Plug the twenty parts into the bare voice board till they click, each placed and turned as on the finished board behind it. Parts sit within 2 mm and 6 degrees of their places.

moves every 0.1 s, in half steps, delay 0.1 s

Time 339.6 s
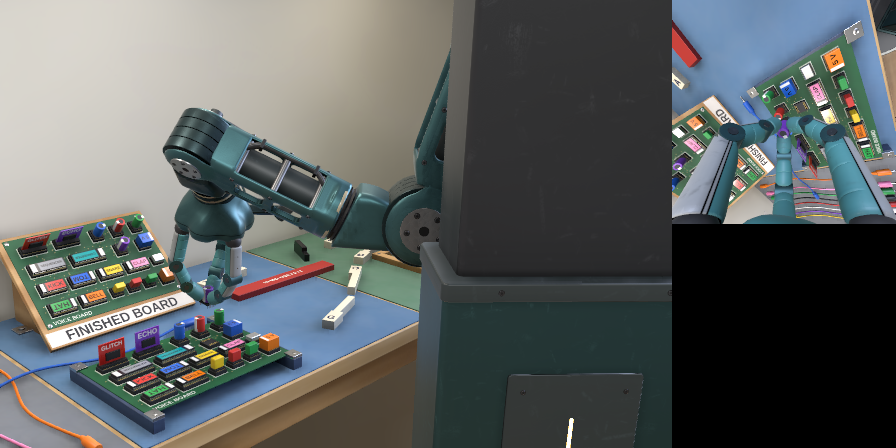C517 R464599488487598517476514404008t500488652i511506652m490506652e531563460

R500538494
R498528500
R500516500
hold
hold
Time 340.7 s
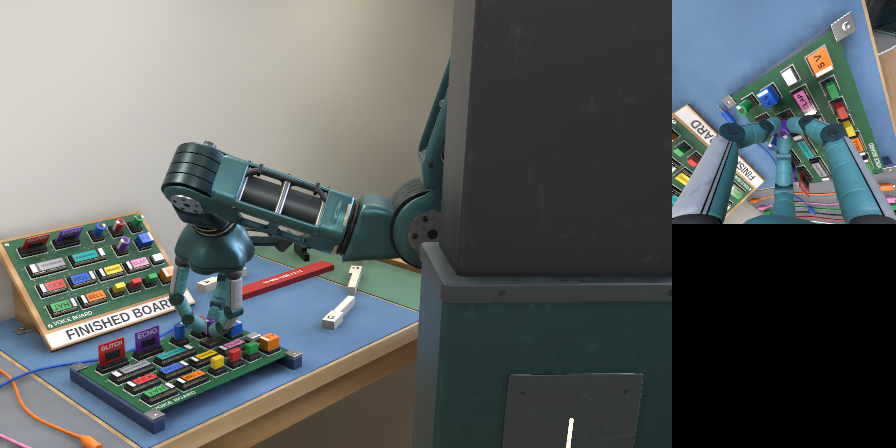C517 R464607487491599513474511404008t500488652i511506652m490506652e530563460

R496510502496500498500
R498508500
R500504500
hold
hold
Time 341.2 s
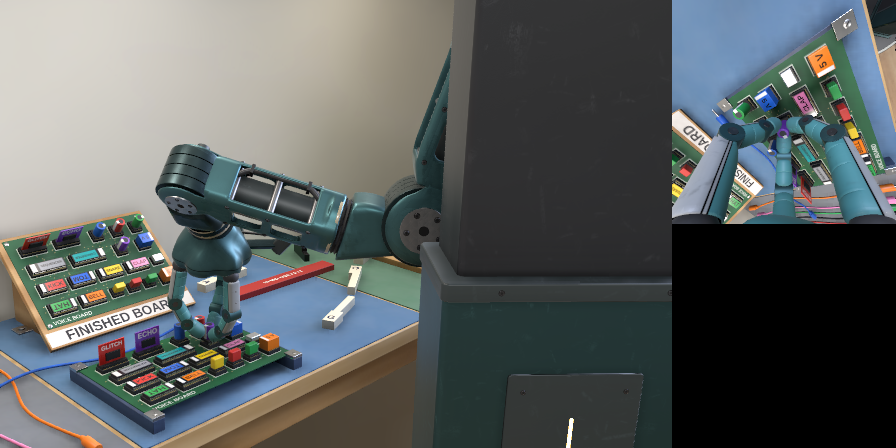C517 R464609487492599512474509404008t500488652i511506652m490506652e529563461

hold
hold
R502508500t500522486i472483478m527484479
R504518498t500524484i470482475m529483476
R506524496t500525484i470482475
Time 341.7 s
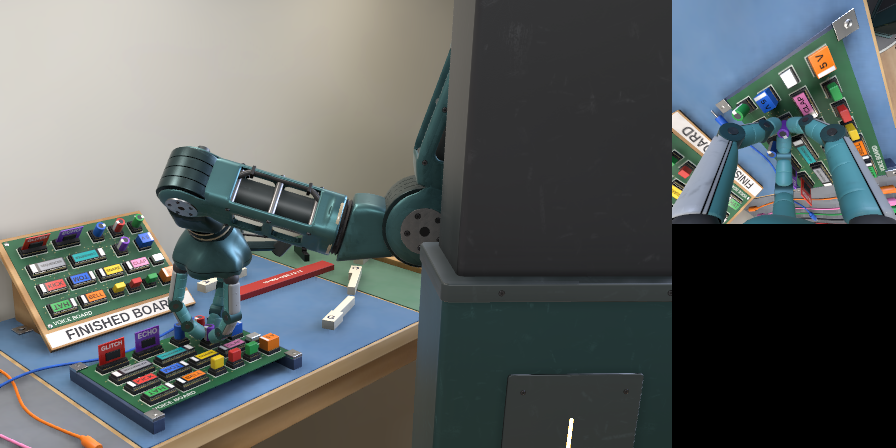C517 R464609487492599512474509404007t500488651i510506652m490506651e530563461

R506530496i470482475
R506532496m530483475
R506528496t500524485
R502514498
R500498500
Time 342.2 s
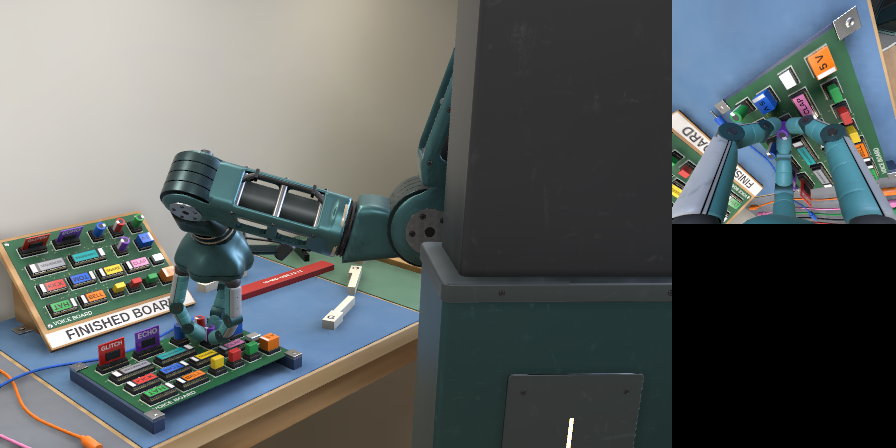C517 R464610487491599512474510404007t500488651i510506651m490506651e530563460

R498496502
hold
hold
R500494500t500519489i476486482m524486483
R500492500t500507497i491495495m509495495
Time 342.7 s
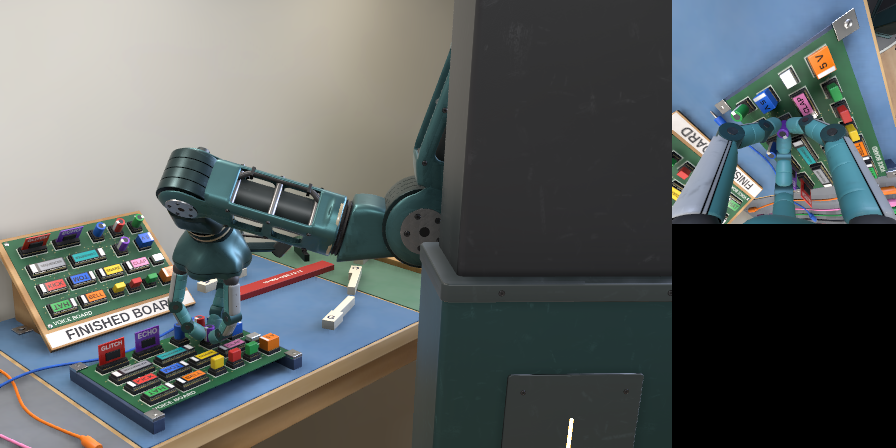C517 R464609487492599512474509404008t500488651i510506651m490506651e529563461

R500488500t500499500i501500500m500500499
R500480500t500499500m499500500
R500466500t500499499i501500499m499500499
R500456500500498500500t500498499i501500499m499501499
R500442498498484502500t500494500i505503500m495503500
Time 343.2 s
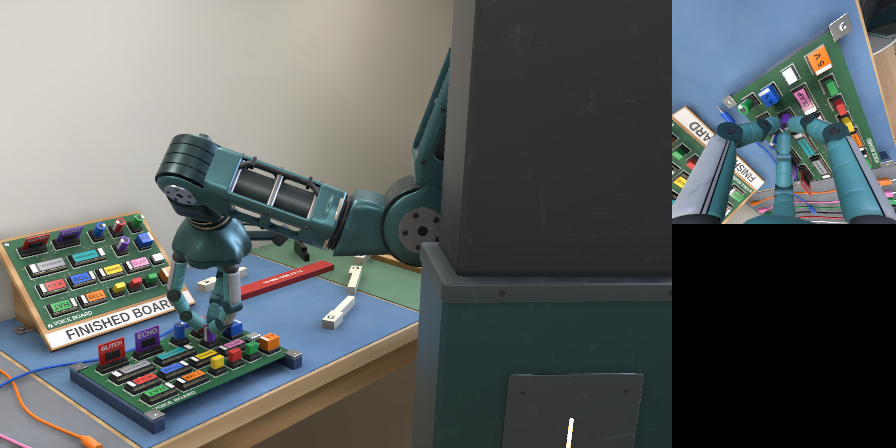C517 R464603487492599512475509404012t500485651i512507651m488507651e528562461

R500430496498470506500t500488501i510506501m489506501
R503416490499456508500t500484501i514508501m485509501
R505412486499450510500t500482501i516509501m483510501
R505428480499458508500t500482500i517510500m483510500
R503450480500472506500t500482500i517510500m484510500
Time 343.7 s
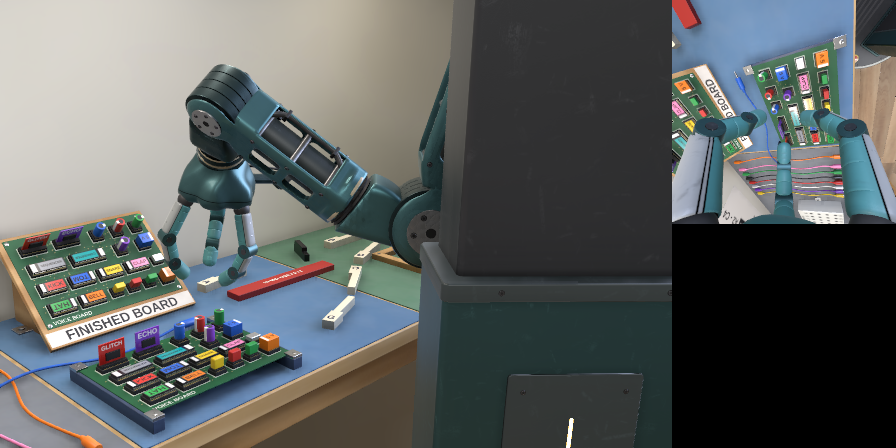C517 R464583484482598506508508401057t500462653i531518653m468518652e532563461

R499474482500484502500t500482500i517510500m484509500
R499490486500490502500t500483500i516509500m484509500
R499500492t500483500i516509500m484509500
R500502496t500483500i516509500m484509500
Rt500483500i516509500m484509500
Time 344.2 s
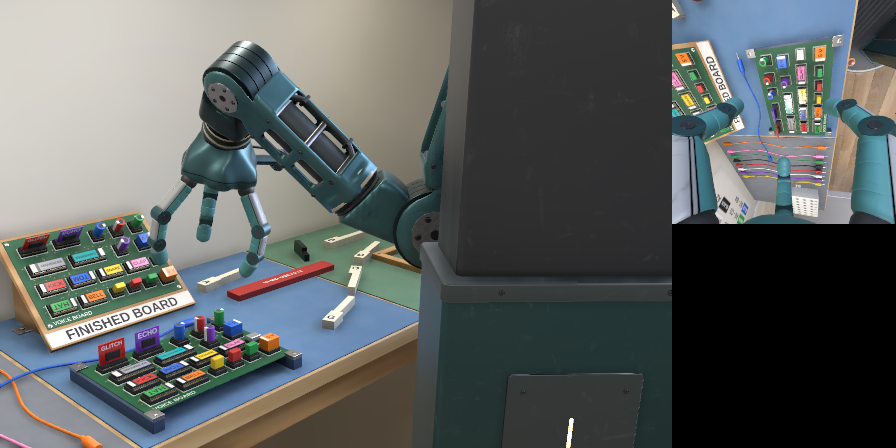C517 R464580481480598504517508402115t500433653i556533653m444532653e532563460

Rt500484500i516509499m484509500
Rt500488500i511507499m488507500
hold
hold
hold
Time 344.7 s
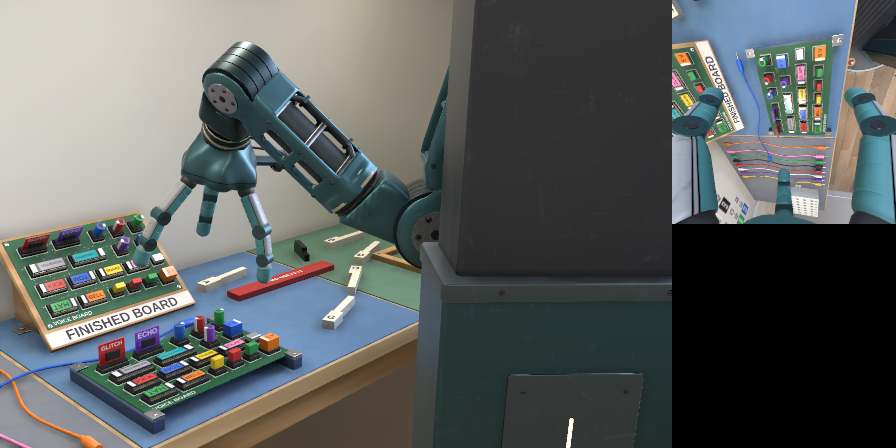C517 R464580481480598504517508402148t500416653i573542652m426542653e532563460

hold
hold
hold
hold
hold
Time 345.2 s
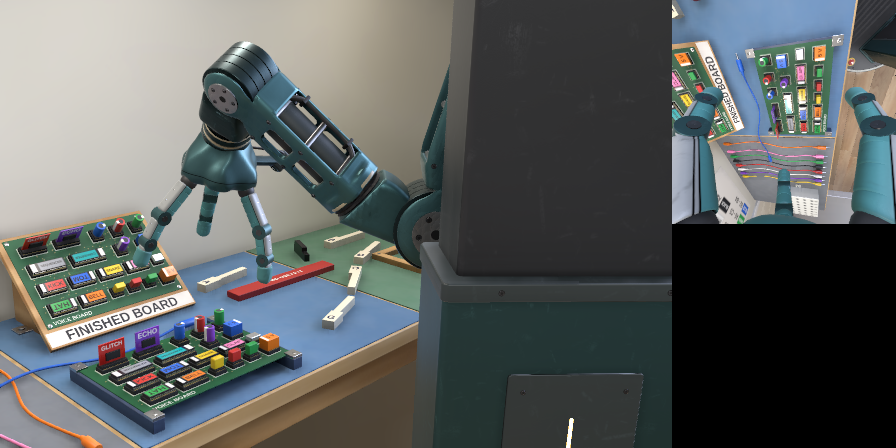C517 R464580481480598504517508402148t500416653i573542652m426542653e532563460

hold
hold
hold
hold
hold
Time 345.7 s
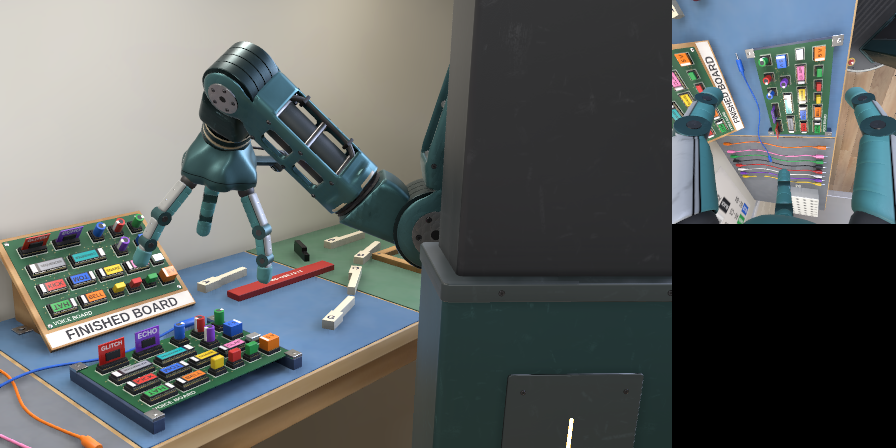C517 R464580481480598504517508402148t500416653i573542652m426542653e532563460

done
